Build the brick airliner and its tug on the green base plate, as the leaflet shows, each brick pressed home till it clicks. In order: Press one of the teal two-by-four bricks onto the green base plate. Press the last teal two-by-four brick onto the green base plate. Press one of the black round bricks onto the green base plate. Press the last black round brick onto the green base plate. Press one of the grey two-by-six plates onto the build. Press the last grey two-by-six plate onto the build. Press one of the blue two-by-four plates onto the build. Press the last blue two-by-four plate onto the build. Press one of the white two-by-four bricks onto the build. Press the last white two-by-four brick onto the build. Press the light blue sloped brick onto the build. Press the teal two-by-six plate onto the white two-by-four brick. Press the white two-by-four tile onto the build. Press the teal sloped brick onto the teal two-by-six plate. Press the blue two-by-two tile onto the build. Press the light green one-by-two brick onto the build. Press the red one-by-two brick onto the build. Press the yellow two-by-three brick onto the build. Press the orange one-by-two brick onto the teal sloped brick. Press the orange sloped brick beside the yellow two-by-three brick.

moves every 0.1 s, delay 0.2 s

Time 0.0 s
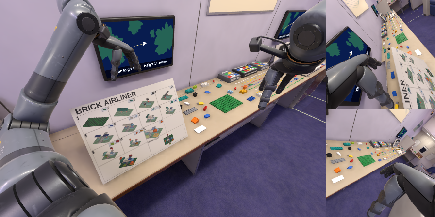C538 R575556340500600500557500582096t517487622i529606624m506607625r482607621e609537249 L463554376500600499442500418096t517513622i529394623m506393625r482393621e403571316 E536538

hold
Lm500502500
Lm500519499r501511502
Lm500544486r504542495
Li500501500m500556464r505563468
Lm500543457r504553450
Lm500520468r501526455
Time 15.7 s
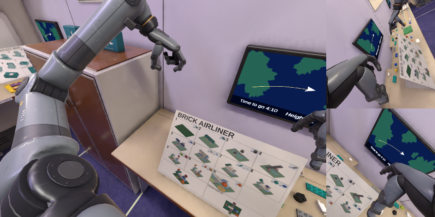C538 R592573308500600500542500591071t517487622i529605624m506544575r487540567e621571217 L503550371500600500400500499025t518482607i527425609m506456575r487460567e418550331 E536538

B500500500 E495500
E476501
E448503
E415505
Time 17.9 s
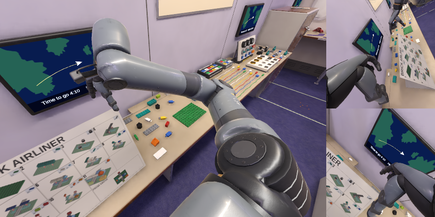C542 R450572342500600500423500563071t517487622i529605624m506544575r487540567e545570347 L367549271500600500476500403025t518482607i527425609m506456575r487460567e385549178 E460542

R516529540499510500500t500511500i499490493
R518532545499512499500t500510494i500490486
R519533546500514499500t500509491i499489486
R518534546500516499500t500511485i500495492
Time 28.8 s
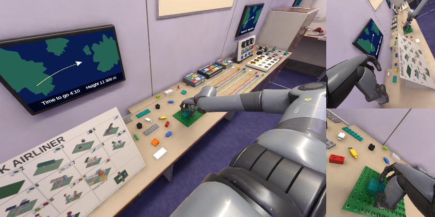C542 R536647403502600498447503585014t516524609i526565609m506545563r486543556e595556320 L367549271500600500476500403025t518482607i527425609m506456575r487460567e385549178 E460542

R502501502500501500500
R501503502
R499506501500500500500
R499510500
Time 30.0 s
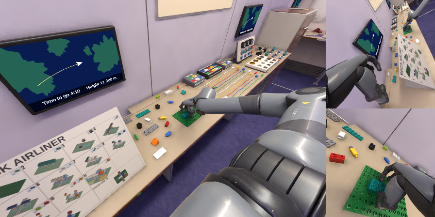C542 R535648405501600499447502585014t515524608i526565609m506545563r486543556e595560321 L367549270500600500476500403025t518482607i527425609m506456575r487460567e385549179 E460542

E525497
L500501505 E553495
E584493
L500501506 E613491
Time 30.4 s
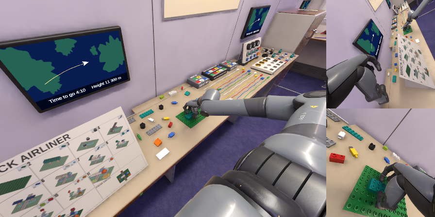C541 R545648402501600499452502588014t515524608i526565609m506545563r486543556e600560315 L369549278500600500470500404025t518482607i527425609m506456575r487460567e382549186 E463542

E636489
R501515499 E652488
E658487
E655487
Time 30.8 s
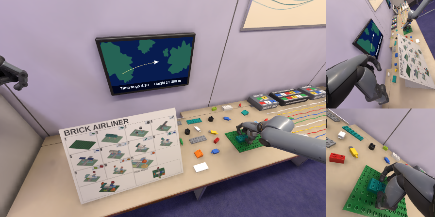C539 R619649361501600498499502600014t515524608i526565608m506545563r486543556e627560258 L405550334500600500429500430025t518482607i527425609m506456575r487460567e373550247 E491539

E643488
E622490
E594492
E561495
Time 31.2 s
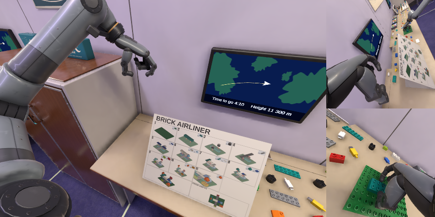C536 R673650260499600498561502580014t515524608i526565608m506545563r486543556e615561175 L488551370500600500401500488025t518482607i527425609m506456575r487460567e409551321 E529536

hold
hold
hold
hold
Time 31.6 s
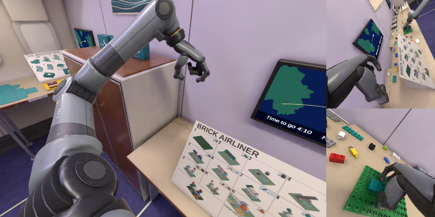C535 R674650213499600499579502561014t515524608i526565608m506545563r486543556e596561146 L524551369500600500401500515025t518482607i527425609m506456575r487460567e436551342 E545535

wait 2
R500514499t504518493i499483491 L505502500
R500510498t502509498i499491497 L508509501
R500505498t500499500i500499500 L513519503499499501500
R500503499i500501500 L518533505498498501500
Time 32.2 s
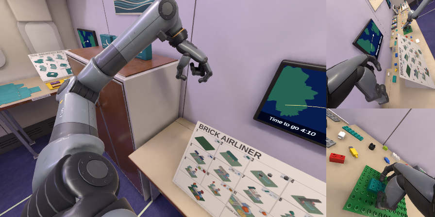C535 R674650212499600499580502560014t515524608i526565608m506545563r486543556e595561145 L526551368500600500401500516025t518482607i527425609m506456575r487460567e436551343 E545535

R500502500t500498500i500502500 L522545506497498501500
R499500500t500497500i500503500 L523551506496498502500
R500498499t500496500i500504500 L524553506495497502500
R500490500t501494500i501509500m500499505r500498504 L524553506495496501500
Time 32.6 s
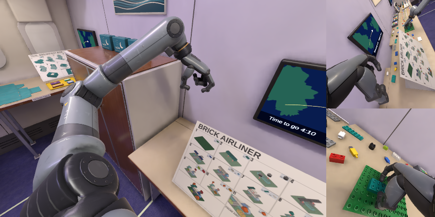C535 R672650211498600498580503560016t515523607i526566608m506545563r486543556e594560145 L531565370499600497401499513025t518482607i527425609m506456575r487460567e437556344 E545535

R499480503t502496500i501507500m500498507r500499505 L523553507495496501500
R497468518500498500500t502498500m500499508r500499505e505468509 L521552508495496501500
R494461532500495500500m500500506r500499506e507467513 L521553508495495502500
R492461541500493500500m500501505r500499505 L522554508495495502500
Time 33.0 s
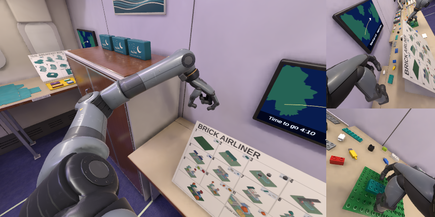C535 R672646212498600498580503560025t516517607i526574609m506544567r487542559e594555145 L541588372496599489400497509025t518482607i527425609m506456575r487460567e443567346 E545535

R491464546501491499500r500499504 L523553507495496501500
R491466547501490499500r500500502 L523552506495496501500
R492467547501490500500 L523551506496496501500
R492467548501490500500r500500501 L522550506497497500500
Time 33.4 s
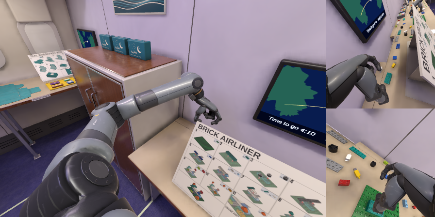C535 R669629228499600499574502568026t517517607i527575608m506544574r487541565e597546149 L551611375494598480400495503025t518482607i527425609m506456575r487460567e452577346 E545535

R491467548500490500500 L519546506498498500500e523514497
R491468546500492500500 L513534505499498500500
R492470542501494499500 L507520503
R494477531501496499500 L502509501
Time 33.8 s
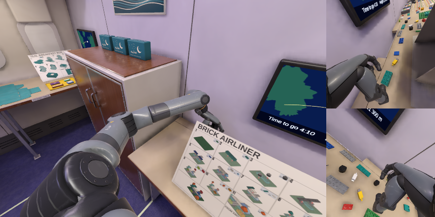C535 R665615249500600499562501578026t517517607i527575608m506544575r487541566e602557154 L560633377493596474400493499025t518482607i527425609m506456575r487460567e463585345 E545535

R496486519501497500500
R498494509
R500498502 L500500500
hold
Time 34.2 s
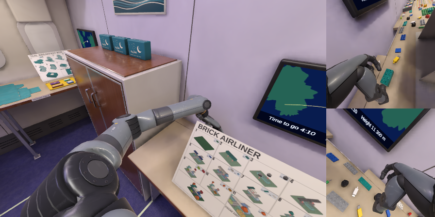C535 R662605263500600500557500582026t517517607i527575608m506544575r487541567e608563162 L562638378494596474400493498025t518482607i527425609m506456575r487460567e466587344 E545535

hold
L498513496
L497526492
L497528494
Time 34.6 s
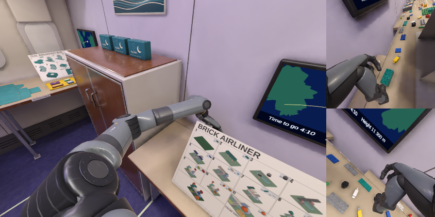C535 R662604264500600500556500583026t517517607i527575608m506544575r487541567e608563163 L562639378494596474400493498025t518482607i527425609m506456575r487460567e466587344 E545535

L499522498
L500516500
L500512500
L500507500
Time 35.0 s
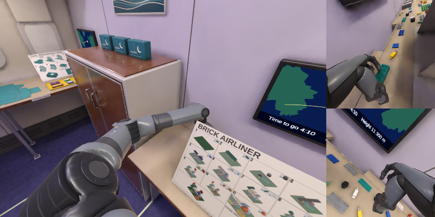C535 R662604264500600500556500583026t517517607i527575608m506544575r487541567e608563163 L561649376494596474400493498025t518482607i527425609m506456575r487460567e465591342 E545535

L500504500
Li500499500
hold
hold
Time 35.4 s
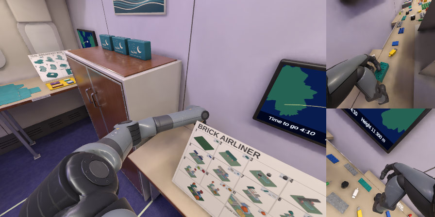C535 R662604264500600500556500583026t517517607i527575608m506544575r487541567e608563163 L561652376495597474400494498025t518482607i526426609m506456575r487460567e466592342 E545535

L496503506
L493502513i500498501
L491502518499500501500
L490502521
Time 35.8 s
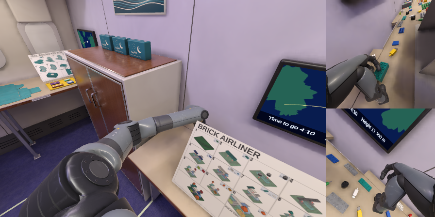C535 R662604264500600500556500583026t517517607i527575608m506544575r487541567e608563163 L560652378495597475400494498025t518482607i527425608m506456575r487460567e466592342 E545535

L489502522i500499501
L489502523i500500502
L489502522
L490502521
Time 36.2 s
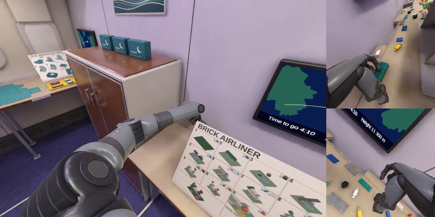C535 R662604264500600500556500583026t517517607i527575608m506544575r487541567e608563163 L556652386495596474400494498026t518482607i527424608m506456575r487460567e469590342 E545535

L491502519
L492503516
L495503509
L497502504
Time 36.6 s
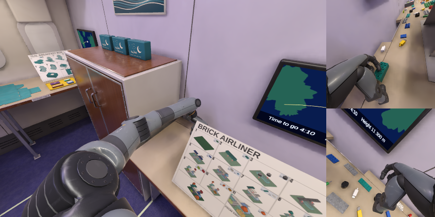C535 R662604264500600500556500583026t517517607i527575608m506544575r487541567e608563163 L552652394495596474400494498025t518482607i527425609m506456575r487460567e474588343 E545535

L498499502
L499495501
L499487501
L499480501500498500500i500501499
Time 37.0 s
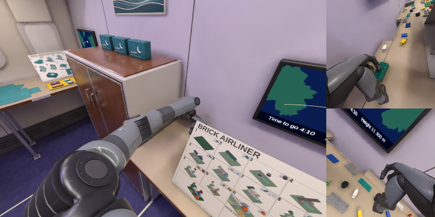C535 R662604264500600500556500583026t517517607i527575608m506544575r487541567e608563163 L551652396494596474400493498026t518482607i527424610m506456575r487460567e476587343 E545535

L499482500501488500500
L498487500501478500500t499503501i500497499e462500501
L497491500501472500500
L498493500500470499500t500503501
